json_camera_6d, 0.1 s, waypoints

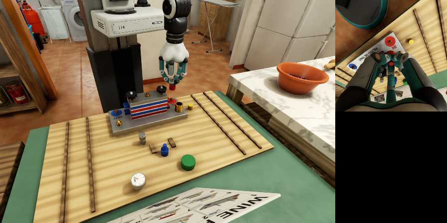R 20 -125 680, -3 78 63, 41 58 -71, 7, tips 0 -11 146, 11 -3 147, 7 9 146, -7 10 146, -11 -4 146. Base. Camera 481, 3 -78 -63
{"arm": {"position": [0.020, -0.125, 0.680], "rotation": [0.913, -0.235, 0.332, 0.406, 0.581, -0.706], "gripper": 0.007, "thumb": [0.000, -0.011, 0.146], "index": [0.011, -0.003, 0.147], "middle": [0.007, 0.009, 0.146], "ring": [-0.007, 0.010, 0.146], "little": [-0.011, -0.004, 0.146]}, "base": [0.000, 0.000, 0.000]}

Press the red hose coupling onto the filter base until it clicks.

{"arm": {"position": [0.021, -0.114, 0.698], "rotation": [0.871, -0.289, 0.398, 0.491, 0.562, -0.666], "gripper": 0.000, "thumb": [0.000, 0.003, 0.138], "index": [-0.009, 0.003, 0.133], "middle": [-0.006, -0.008, 0.132], "ring": [0.005, -0.007, 0.132], "little": [0.008, 0.003, 0.132]}, "base": [-0.001, 0.000, -0.001]}
